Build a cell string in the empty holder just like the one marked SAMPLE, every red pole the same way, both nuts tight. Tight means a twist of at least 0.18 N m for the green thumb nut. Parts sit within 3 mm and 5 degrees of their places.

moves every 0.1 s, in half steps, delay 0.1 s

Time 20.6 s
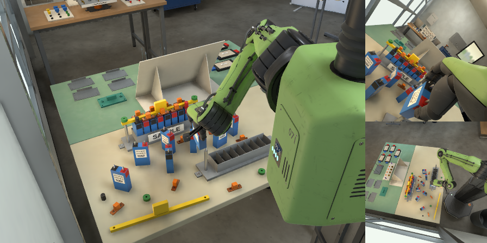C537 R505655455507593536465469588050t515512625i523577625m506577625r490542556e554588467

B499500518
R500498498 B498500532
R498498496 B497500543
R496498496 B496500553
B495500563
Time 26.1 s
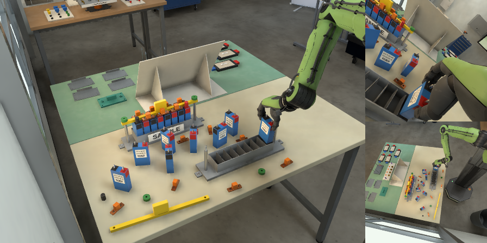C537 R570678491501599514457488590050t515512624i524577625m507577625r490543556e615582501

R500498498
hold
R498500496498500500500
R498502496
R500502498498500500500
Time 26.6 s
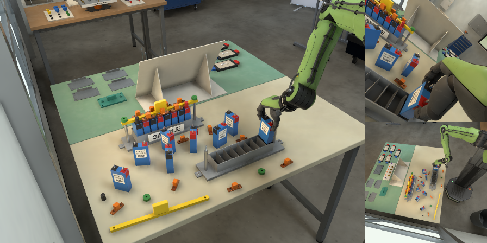C537 R570678490501599514457488590050t515512624i524577625m507577625r490543556e615582501

R502504500498500500500
R502506502496500500500
R500510502496500500500
R500510502496500500500
R500508502496500500500
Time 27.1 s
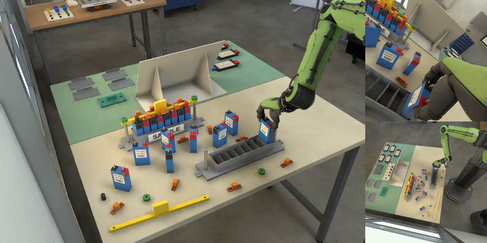C537 R570681491501599511457490590050t515512624i524577625m507577625r490543556e616582501

R502508502496498500500
R500510502496498500500
R500510502496500500500
R500508502496500500500
R502508502496500500500
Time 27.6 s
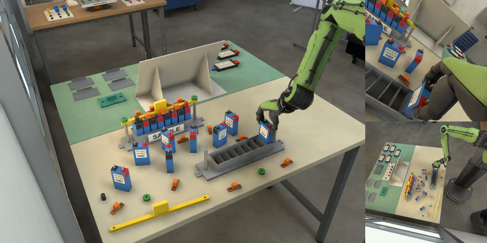C537 R570684492500600507457494590050t515512624i524577625m507577625r490543556e617583501

R500510502496498500500
R500510502496498500500
R500508502496500500500
R502510502496500500500
R500510500
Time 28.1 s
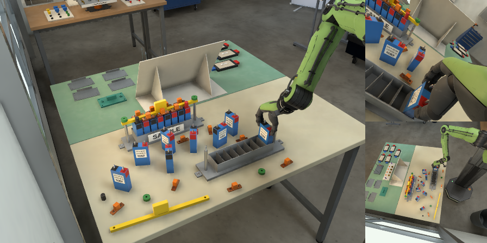C537 R570686493500600503456497590050t515512624i524577625m507577625r490543556e618583500

R500510500
R500508498
R500504498500500500500
Rt503534492
hold
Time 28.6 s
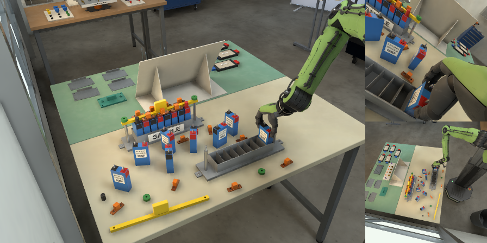C537 R570689493500600502456498590050t515512624i524577625m507577625r490543556e623587499

hold
R500498500
hold
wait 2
R500500498t502521497i499490499m499490497
Rt500504500i500498500m500498500
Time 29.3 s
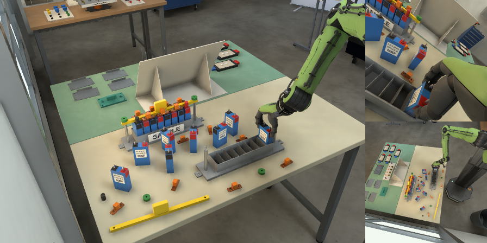C537 R570689493500600502456498590050t516512624i524577625m507577625r490543556e622587499

Rt500499500i500501500m500501500
Rt500497500i500502500m500502500
Rt500497500i500503500m500503500
Rt500495500i500505500m500505500r500499501
Rt500491500i500512500m500512500r500499505
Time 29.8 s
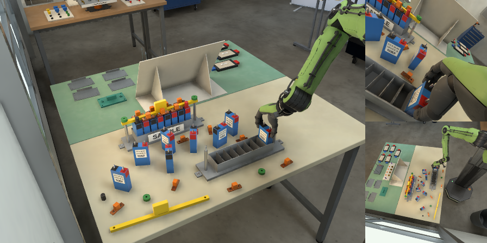C537 R570689493500600502456498590057t516509624i524581626m507581625r490543556e623587499

Rt500493500i500510500m500510500r500497506
Rt500497500m500505500r500498507
Ri500501500r500499505
R500498500
R500494500
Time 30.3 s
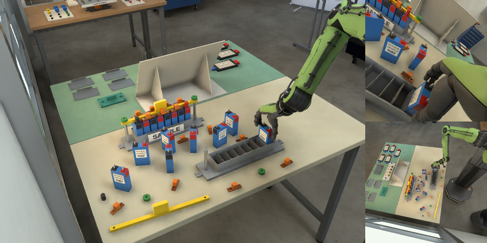C537 R570689493500600502456498590075t515501625i524592626m507591625r490540564e623587499

R500484498504500500500r500500501
R500464496512504499500
R502458496516506501500
R500474498510502499500
R500492500504500500500
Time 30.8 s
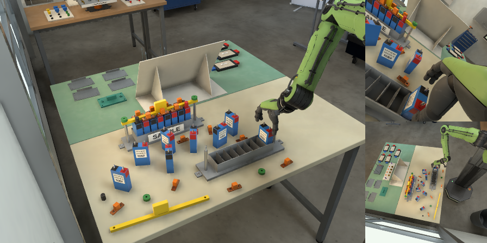C537 R570682492500600509458492590075t515502625i524592626m507591625r490540566e617583501

hold
hold
R500498498e504500500
R500486498e504488500
R500470500e502470500
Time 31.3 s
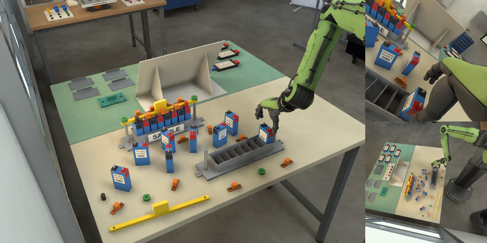C537 R570681492500599511458490590075t515502625i524592626m507591625r490540566e616582501

R502456500e490450503
R502446500e470436505
R500446500e470436505
R498452500e490450501
R500458500e514466499
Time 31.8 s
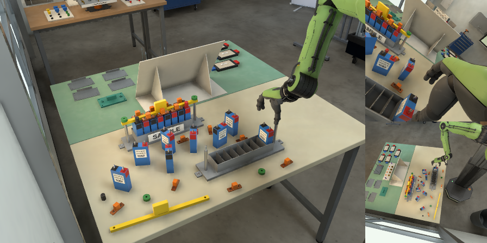C537 R570669492500599511458490590075t515502625i524592626m507591625r490540566e612569501

R502470500e537486493
R502486500e528498493
R500496500e508500497
hold
hold
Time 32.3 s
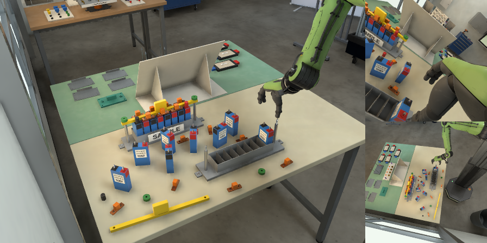C537 R571663492500599511458490590075t515502625i524592626m507591625r490540566e617564501

hold
R496504502500508504500
R488508505503518508500
R478514506503526510500
R470518507503530510500
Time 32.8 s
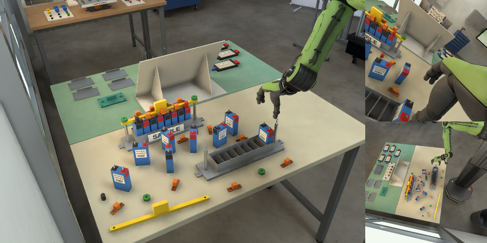C537 R569664493499599512464489593075t515502625i524592626m507591625r490540566e622570499

R463518507503532508500
R458516506503534506500
R456516506502534504500
R455514508502534504500
R455510508500536502500
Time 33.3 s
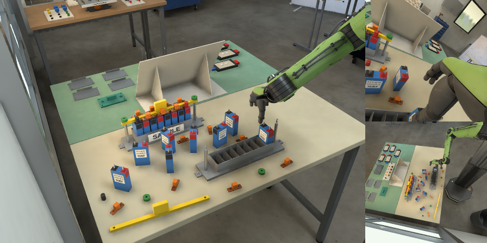C537 R559670494497599514494485599075t515502625i524592626m507591625r490540566e626596486

R455508508500536502500
R455508510500534502500
R455506510500534500500
R457502510498534500500
R457500512498534500500
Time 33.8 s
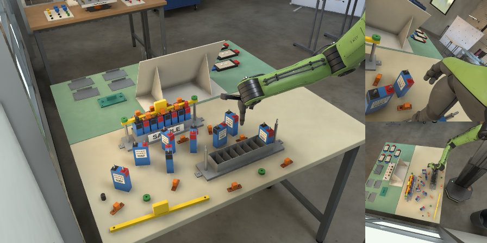C537 R547672497501599514527486595075t515502625i524592626m507591625r490540566e612610474

R459498512498534500500
R461498512498536500500
R463498511498536500500
R463498511498534500500
R467498511498534500500
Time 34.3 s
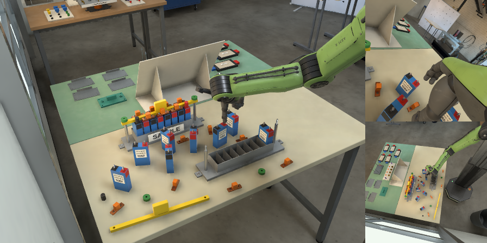C537 R536673499505599511556488582075t515502625i524592626m507591625r490540566e592614467

R471498511498532500500
R477498508498528500500
R482498504498522500500
R490500501500512500500
hold
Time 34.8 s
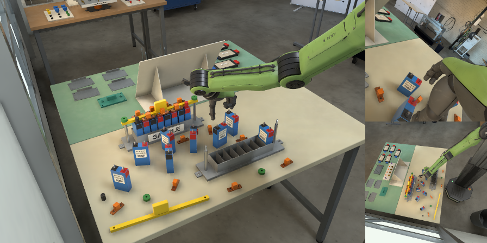C537 R528672501508599507577490564075t515502625i524592626m507591625r490540566e575610462

hold
hold
R500522500498500502500
R498546500496502504500
R498564500495502507500
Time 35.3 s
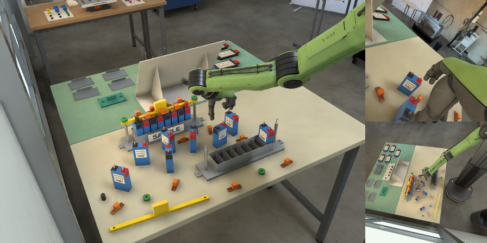C537 R528674502507600506578491562075t515502625i524592626m507591625r490540566e573610461

R498568500495500509500
R500558500495500509500
R502540500497500506500
R500526500496500504500
R500516500
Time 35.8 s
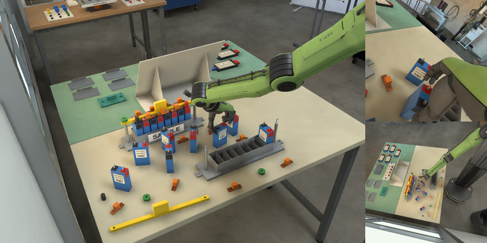C537 R528689502501600502579498562075t515502625i524592626m507591625r490540566e568609457

R500508500
hold
hold
hold
Rt500504500i500497500m500495500
hold
